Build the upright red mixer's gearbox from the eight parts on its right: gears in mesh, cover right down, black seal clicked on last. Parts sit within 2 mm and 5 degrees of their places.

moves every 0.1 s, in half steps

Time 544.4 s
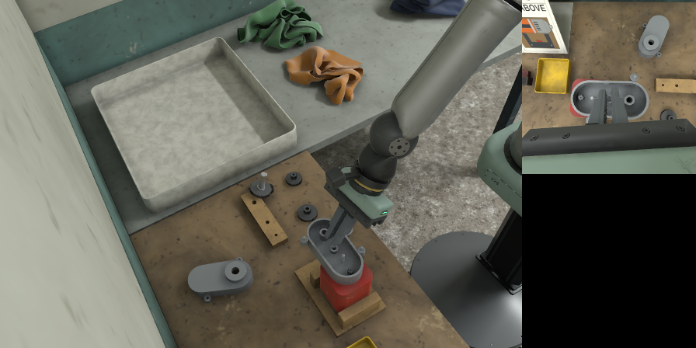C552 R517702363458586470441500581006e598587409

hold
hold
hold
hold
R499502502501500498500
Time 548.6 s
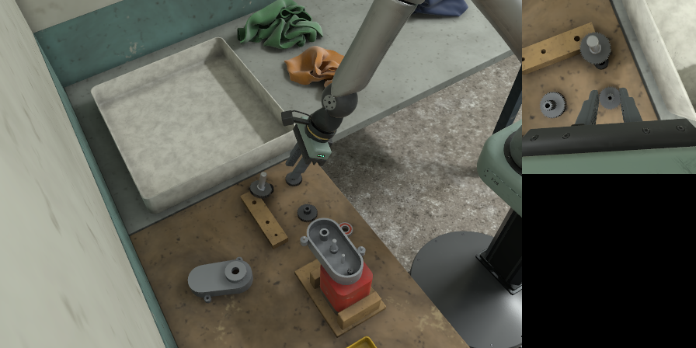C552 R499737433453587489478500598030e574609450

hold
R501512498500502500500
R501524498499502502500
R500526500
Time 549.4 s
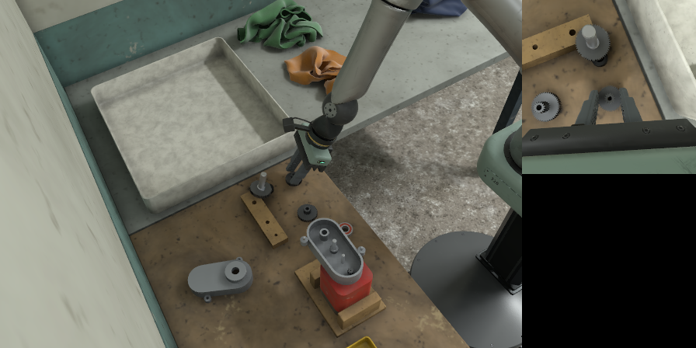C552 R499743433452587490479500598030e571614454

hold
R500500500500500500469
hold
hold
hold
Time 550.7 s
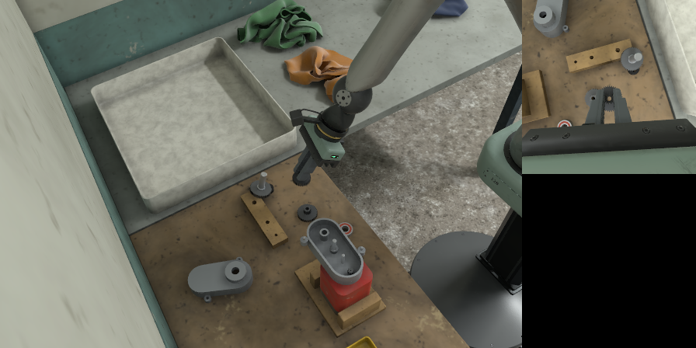C552 R504719414453587484468500595012e583597436

R522432419500486500500
R522438417500488500500
R523442413500488500500e548470436
R524446411501486498500e546476444
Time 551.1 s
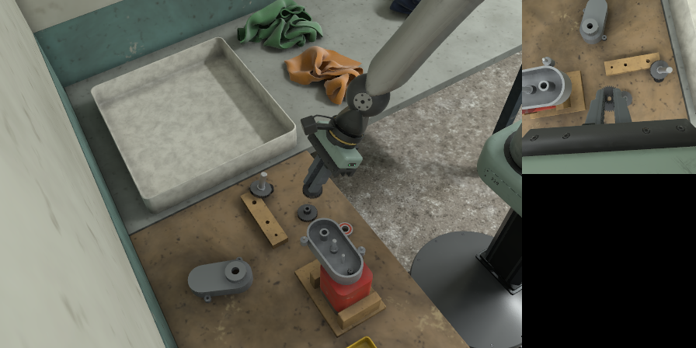C552 R510705396455587480459500591012e594588421

R524452409501486498500
R525458405500488500500
R526464403500488500500
R526472401500488500500
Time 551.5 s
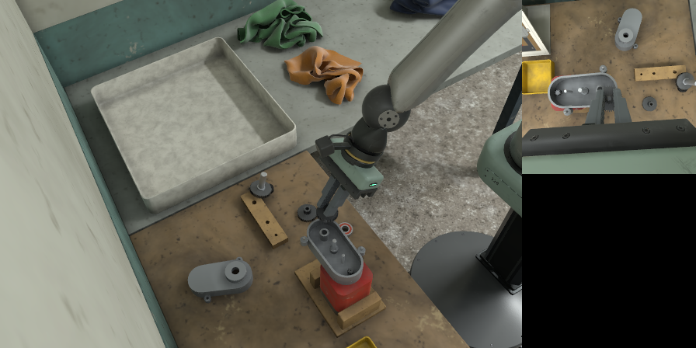C552 R515697374458587476450500586012e603585410

R526486401500488500500
R527502408500488500500
R518516430499490502500
R509524465498494501500
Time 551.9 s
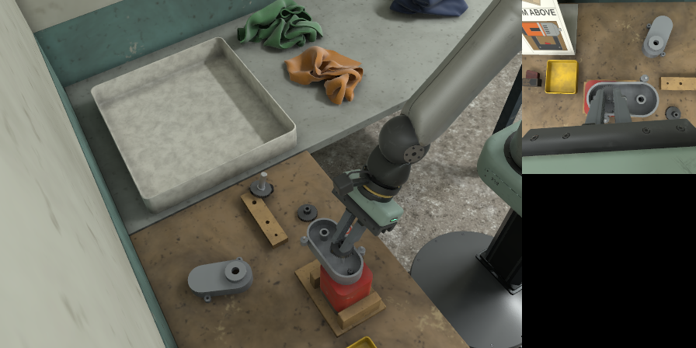C552 R520698357459587472443499582012e604585402

R503522490498498499500
R500512500
hold
hold
hold
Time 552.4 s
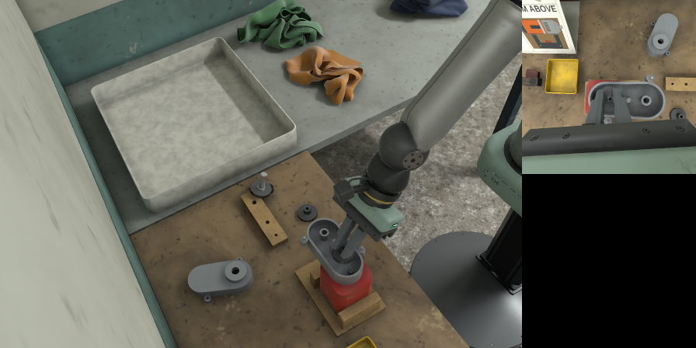C552 R520700356460587472443500582012e602586402

hold
R501502502500498500500
R503504503
R501506502
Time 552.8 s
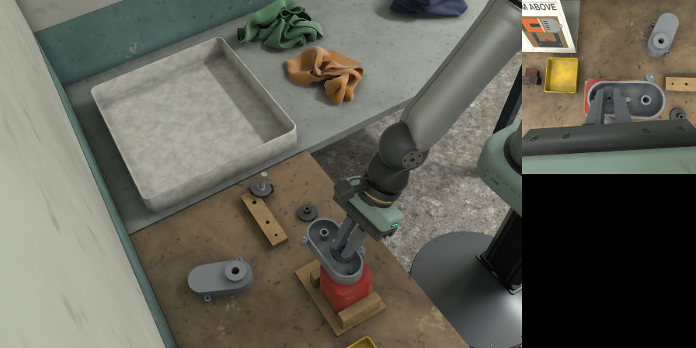C552 R520701357460587471442500582012e602586403

R500510500
R500512500
R502510501
R502508501
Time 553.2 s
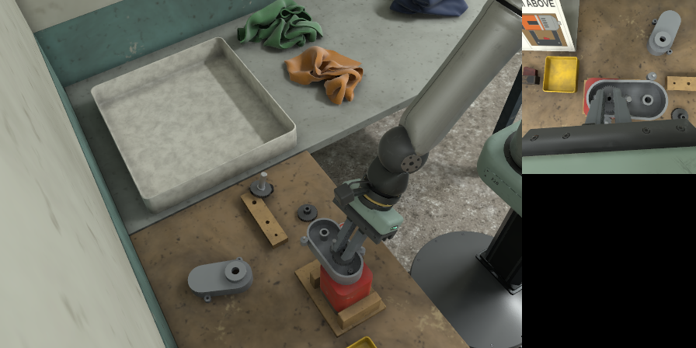C552 R521703357460587471442500582012e600587402

R500510500
R500510500
R500508500
R500508500
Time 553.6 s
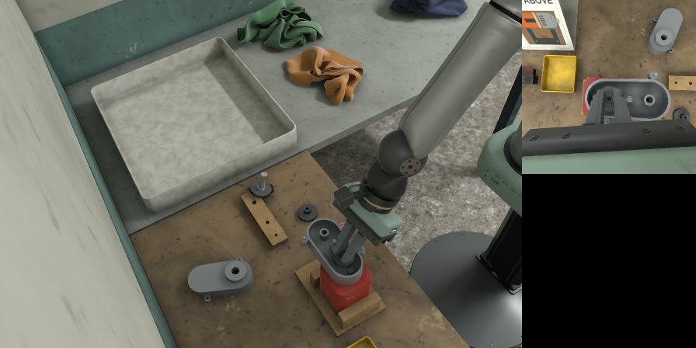C552 R521705357460587471442500582012e598587402

R500510500
R500510500
R500510500
R500510500
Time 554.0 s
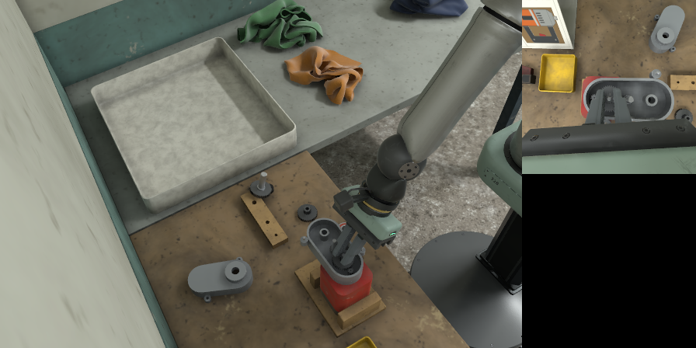C552 R521708357460587471442500582012e596588402

R500508500
R500508500
R500508500
hold
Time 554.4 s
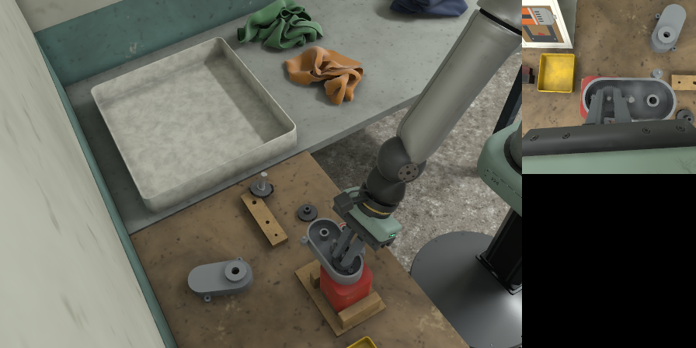C552 R521709357460587471442500581012e595589402

hold
R500500500
hold
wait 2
R500500500500500500515
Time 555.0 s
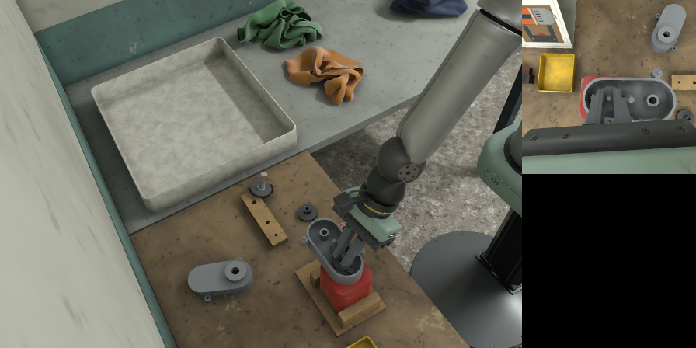C552 R521709357460587471442500582012e595589402

R500500500500500500509
hold
hold
R500496500
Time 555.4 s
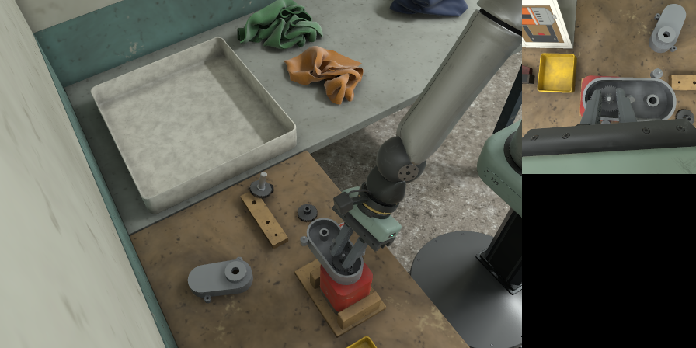C552 R521709357460587471442500582021e595589402

R500484500
R499462504500502500500
R497434512502504501500
R492424529502506499500
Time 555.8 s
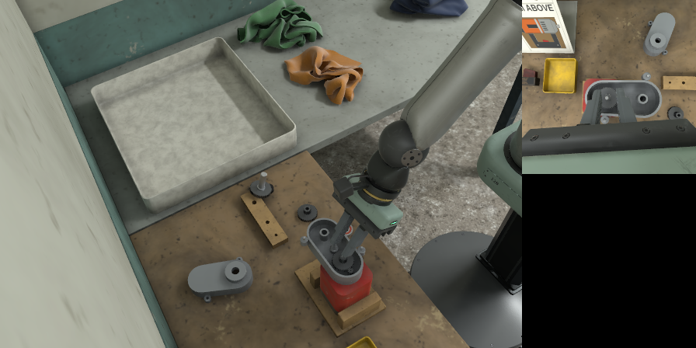C552 R520698359459587473444499583021e602586402

R484442560501508498500
R474474584500510500512
R472512592500510500500
R474542588500510500500
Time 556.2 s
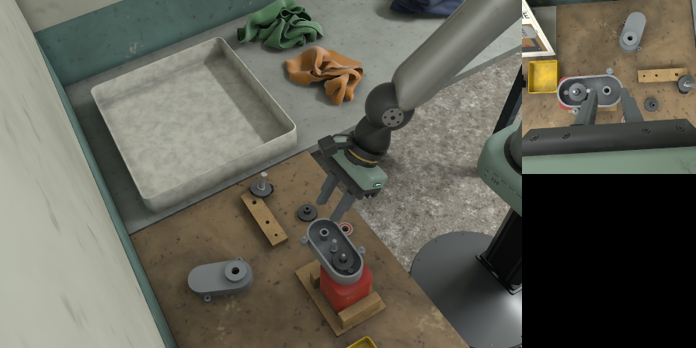C552 R515694374458587475449500586033e606584408

R475560585500510500500
R479570577500510500500
R481576572500510500500
R480580567500510500500
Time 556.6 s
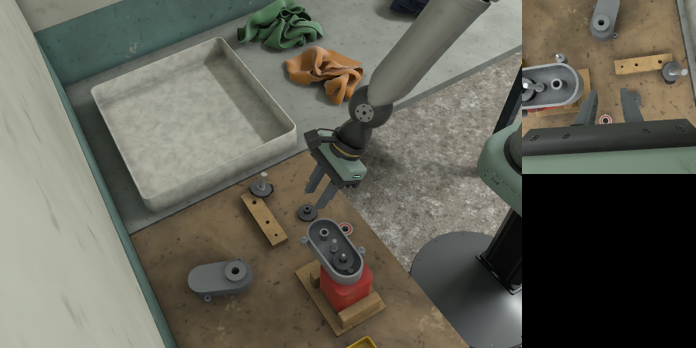C552 R510711394456587479457500590033e593589417

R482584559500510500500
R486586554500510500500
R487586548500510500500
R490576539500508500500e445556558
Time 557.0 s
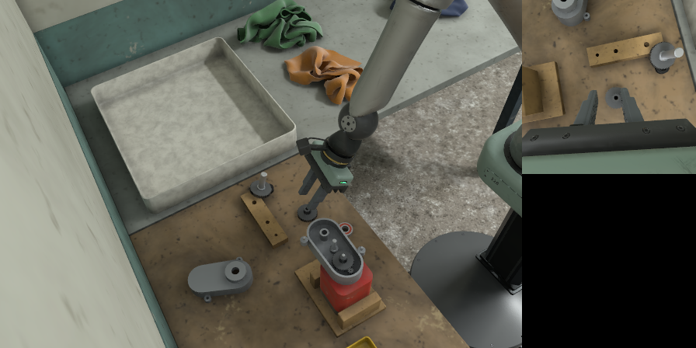C552 R507728404455588482463500593033e577601435

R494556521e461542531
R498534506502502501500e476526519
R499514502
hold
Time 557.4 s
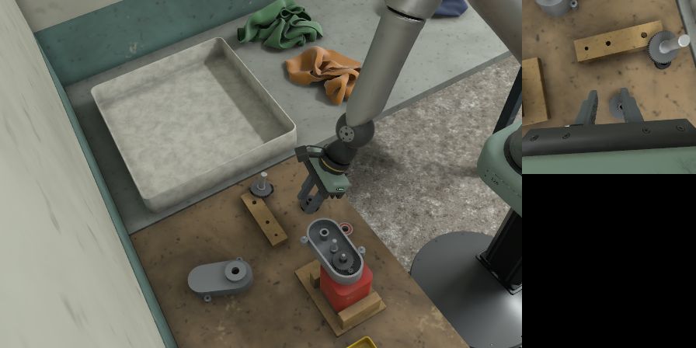C552 R506737407455588484465499594033e572607440

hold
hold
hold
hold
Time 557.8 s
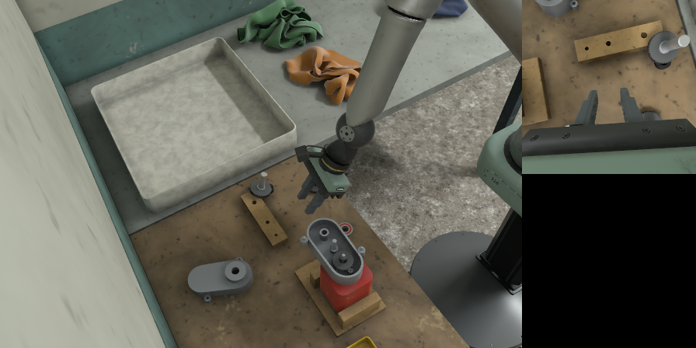C552 R506737407455588484465499594033e572607440

hold
hold
R503494511500502500500
R508486525498504499500
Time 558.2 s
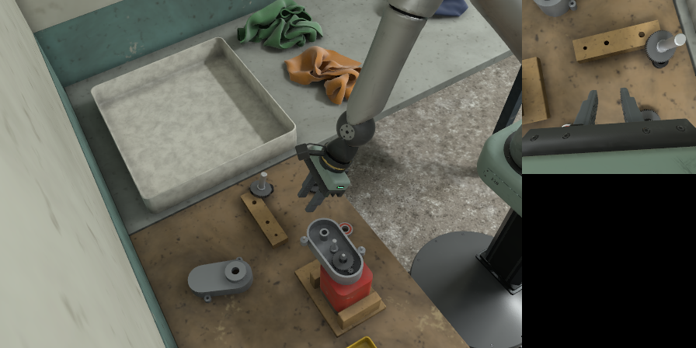C552 R507736409455588484466500594033e572606440

R516484548498508499500
R519492561501510498500
R513508543501508498500
R506520518500504500500
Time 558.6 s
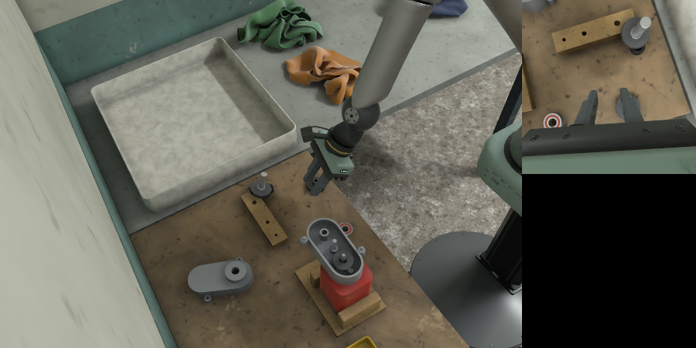C552 R510736418455588486472500596033e577605446

R501516504
R502506501
R500500500
hold
R499498502
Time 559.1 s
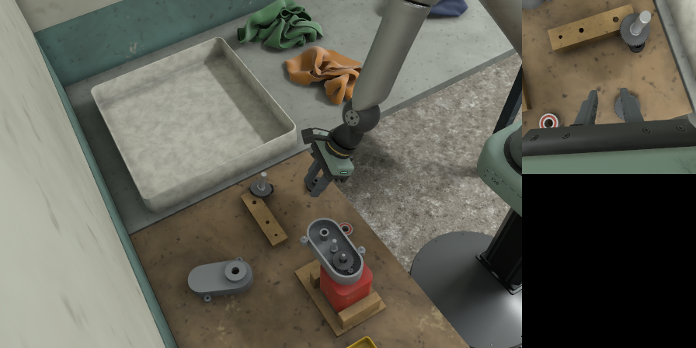C552 R510737419454588486472500596033e576607448

R502492509500502500500
R506486518500506500500
R510486534500508500500
R513494545500508500500
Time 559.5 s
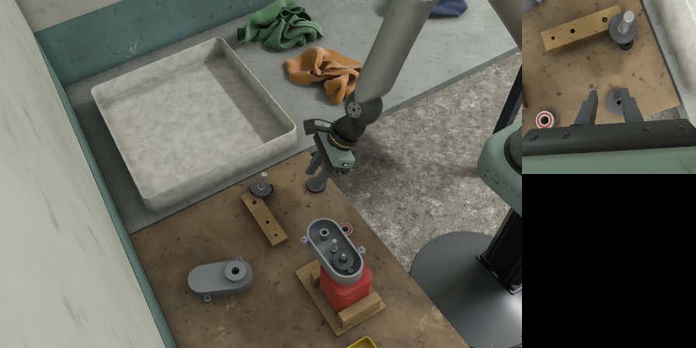C552 R511734424454588489476500597033e579604449

R510508534500508500500
R503518513
R499514502
hold
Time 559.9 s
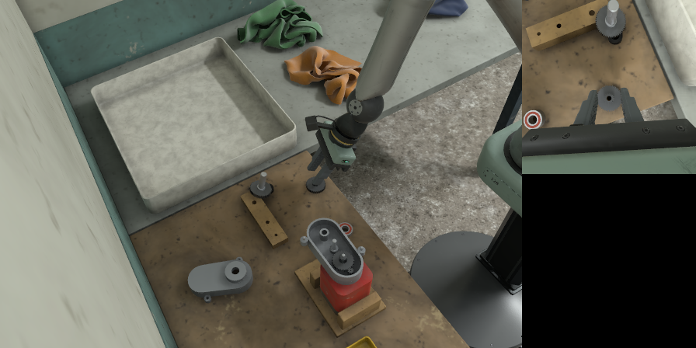C552 R512737428453588490479500598033e579606453

hold
hold
R499512498
R499524498
R498526499
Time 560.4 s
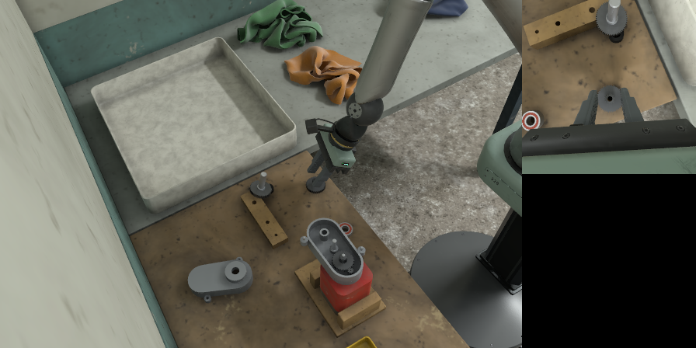C552 R512740427454588490479500598033e577609455

R502518501501500498500
R502510499
R501506498
hold
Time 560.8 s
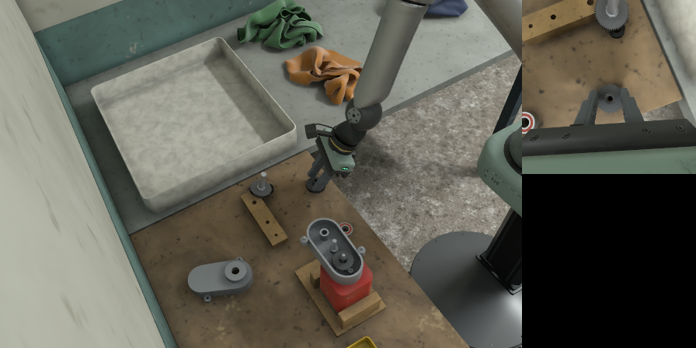C552 R512742427454588490479500598033e575611455

hold
R500498500500500500467
hold
hold
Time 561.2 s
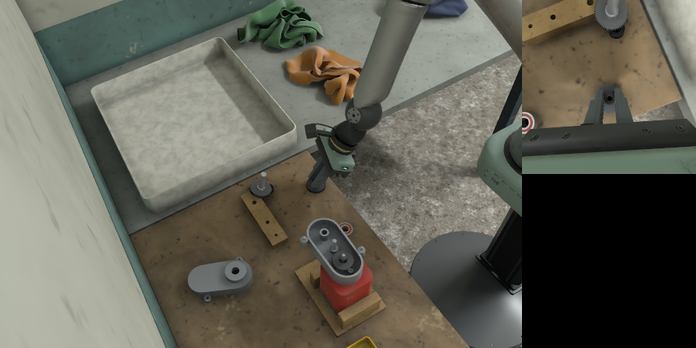C552 R512742427454588490479500598015e576611455

hold
R500498500
R498486499
R500468494500498500500
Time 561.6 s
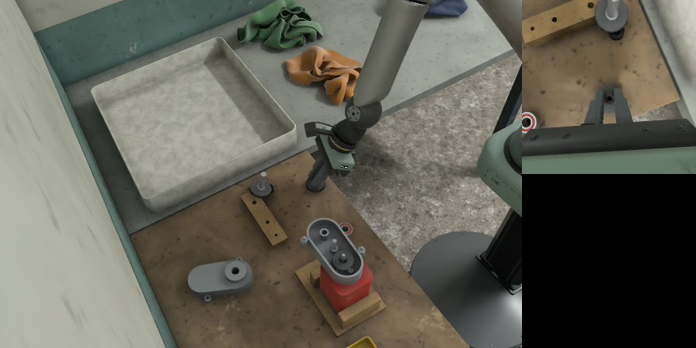C552 R512740427454588490479500598014e576609454

R502446476500492500500
R503428457500488500500
R503420443500486500500
R503420433500486500500
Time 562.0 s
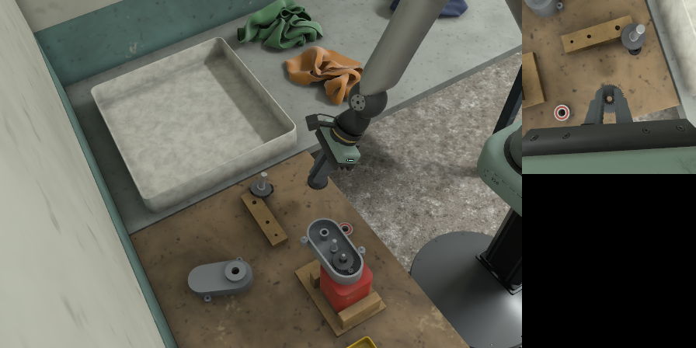C552 R513724417455588486470500595014e584598441

R504424429500486500500
R504428424500484500500
R505432421500484500500
R504436416500484500500
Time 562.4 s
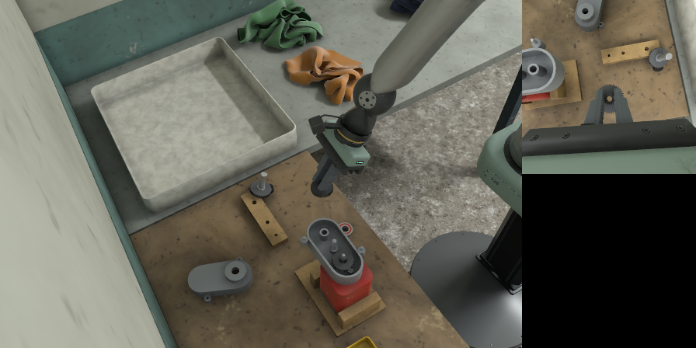C552 R514709399457588481459500591014e595588422

R505442412500484500500e540482451
R505448410500486500500
R506454408500486500500
R507462405498484499500
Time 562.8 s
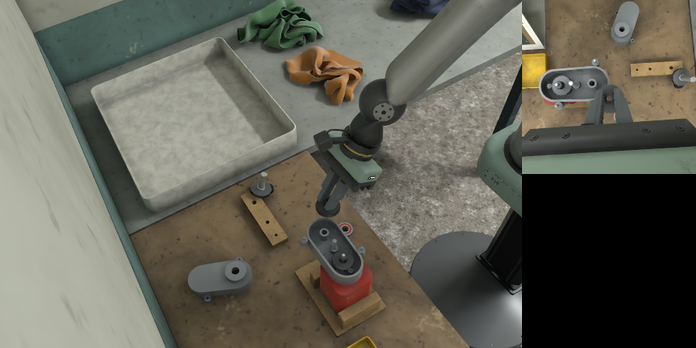C552 R515698379460588476448500586014e603585411

R505474404498486499500
R504488414500488500500
R505506443499490502500
R502518478
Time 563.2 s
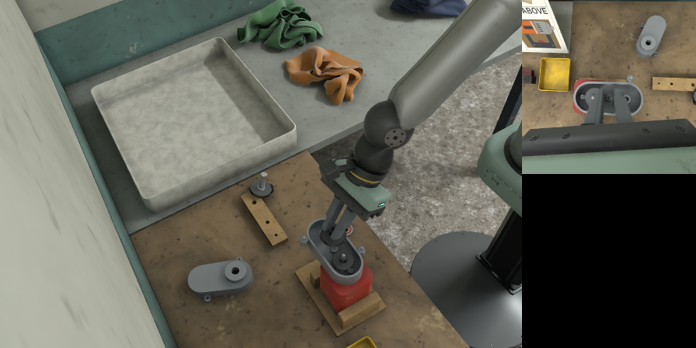C552 R516697363462588472441500581014e603585406

R501514496
hold
hold
hold
R500500500
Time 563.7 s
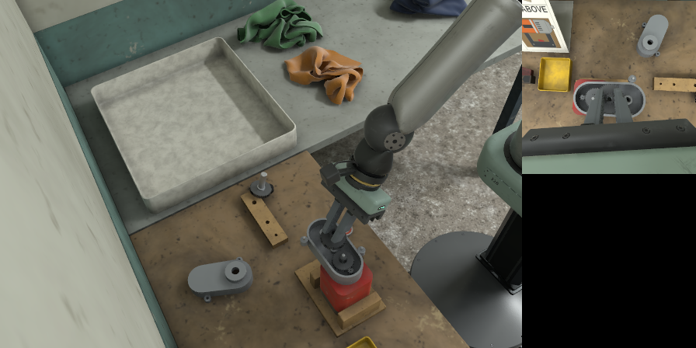C552 R516698363462588472441500581014e601586406

R502502501
R504506501
R502508501
R500510500
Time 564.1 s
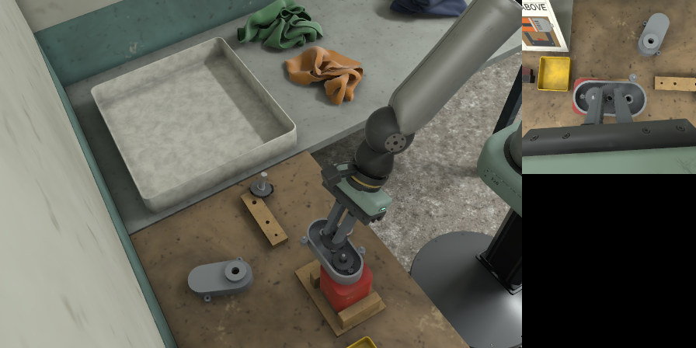C552 R517699363462588472441500581014e601586406

R500510500
R500510500
R502510501
R502510501
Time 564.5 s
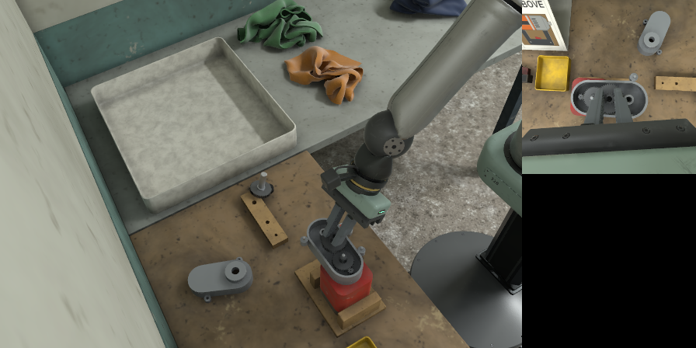C552 R517701363462588472441500581014e599587405

R500510500
R500510500
R500510500
R500510500
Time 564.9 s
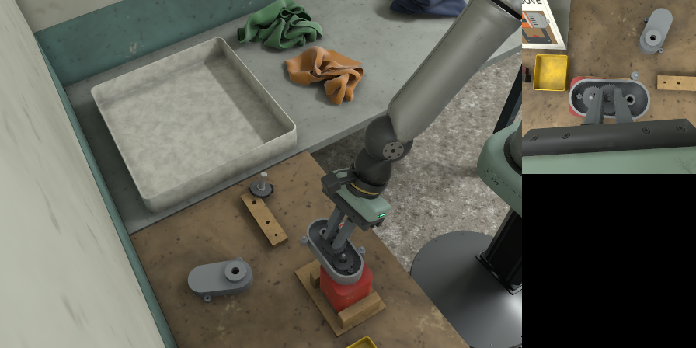C552 R517704363462588472441500581014e597587405

R500510500
R500510500
R500510500
R500510500
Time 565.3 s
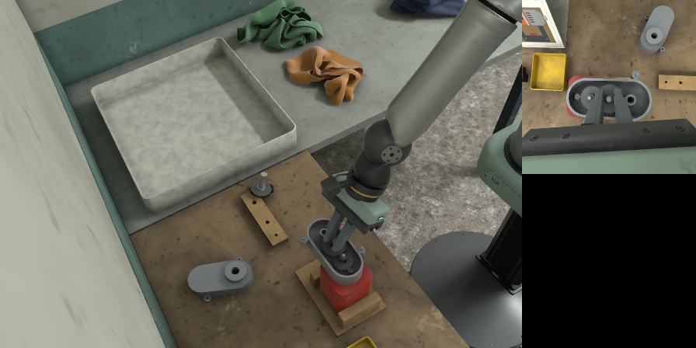C552 R517706363462588472441500581014e595588405

hold
R502506501502498499500
hold
R502506501501500498500
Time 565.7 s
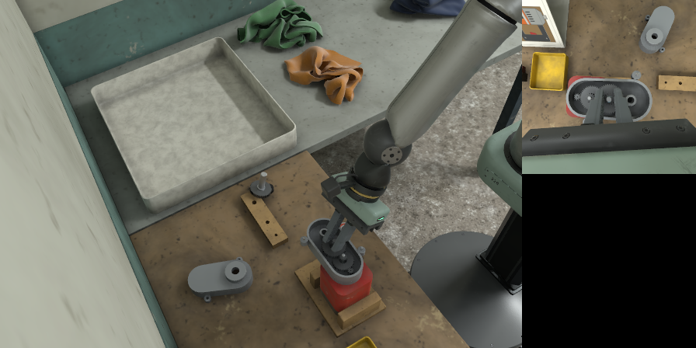C552 R517706363462588472441500581014e595588405

R500500500500500500500
hold
hold
hold
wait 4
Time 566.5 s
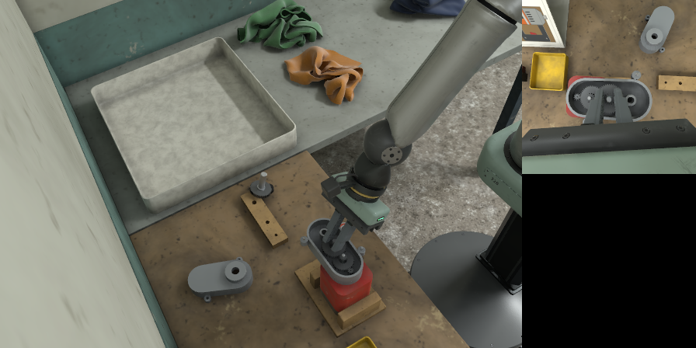C552 R517706363462588472441500581014e596588405

R500500500500500500514
R500500500500500500508
hold
R500494500
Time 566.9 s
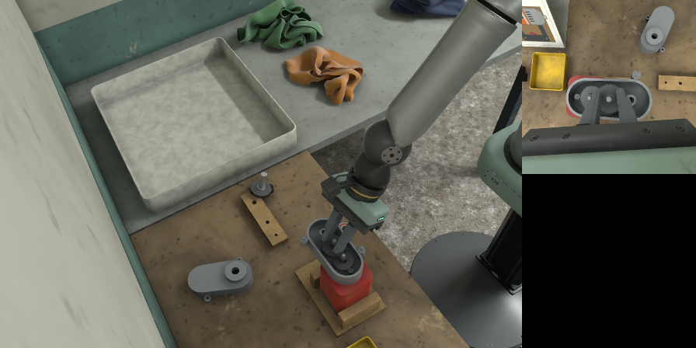C552 R517706363462588472441500581022e596588405

R500482500501500498500
R494464513498504499500
R486446536498510501500
R476444560497514503500
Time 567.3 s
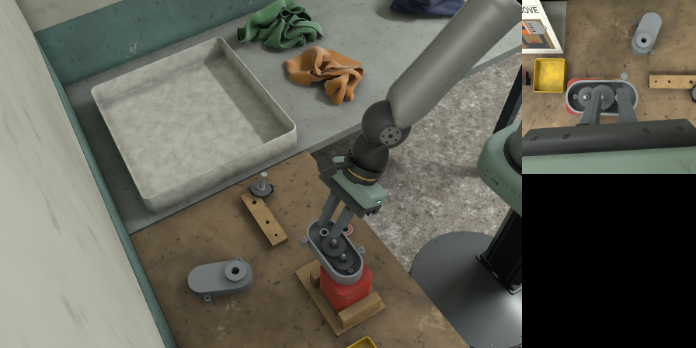C552 R515697369460587473445501583022e601586407

R467456576495516503511
R460474589495518503500
R458486594495518503500
R458500594495518503500
